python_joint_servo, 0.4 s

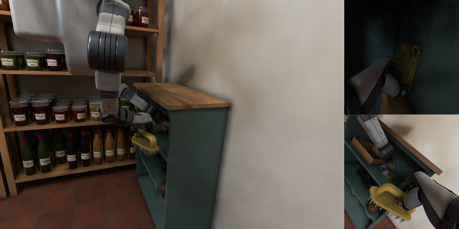R joints -21 63 -72 112 86 49 -56, 177 -140 666, 37 21 -90, 81 41 43, 17, tips 16 28 125, 21 60 125, 5 60 125, -12 59 121, -28 57 109. L joints 3 3 -41 61 121 41 -137, 404 89 547, 30 51 -81, -89 45 -4, 41, tips 16 -19 124, 21 -75 125, 4 -75 126, -12 -74 122, -27 -76 109. Torso joints 520. Camera -22 -865 982, 39 88 -29, 92 -39 6
right.servo_j([-0.366, 1.096, -1.250, 1.963, 1.508, 0.849, -0.973])
right.gripper.move(0.017)
right.move_thumb(0.016, 0.028, 0.125)
right.move_index(0.021, 0.060, 0.125)
right.move_middle(0.005, 0.060, 0.125)
right.move_ring(-0.012, 0.059, 0.121)
right.move_little(-0.028, 0.057, 0.109)
left.servo_j([0.045, 0.049, -0.719, 1.071, 2.117, 0.724, -2.396])
left.gripper.move(0.041)
left.move_thumb(0.016, -0.019, 0.124)
left.move_index(0.021, -0.075, 0.125)
left.move_middle(0.004, -0.075, 0.126)
left.move_ring(-0.012, -0.074, 0.122)
left.move_little(-0.027, -0.076, 0.109)
torso.move(0.520)

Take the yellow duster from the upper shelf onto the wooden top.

right.servo_j([-0.367, 1.097, -1.250, 1.965, 1.509, 0.849, -0.974])
right.gripper.move(0.002)
right.move_thumb(0.016, 0.035, 0.123)
right.move_index(0.021, 0.055, 0.124)
right.move_middle(0.005, 0.059, 0.125)
right.move_ring(-0.012, 0.057, 0.121)
left.servo_j([0.061, 0.034, -0.720, 1.044, 2.114, 0.732, -2.400])
left.gripper.move(0.021)
left.move_thumb(0.016, -0.032, 0.122)
left.move_index(0.021, -0.066, 0.124)
left.move_middle(0.004, -0.070, 0.124)
left.move_ring(-0.012, -0.067, 0.122)
left.move_little(-0.027, -0.069, 0.109)
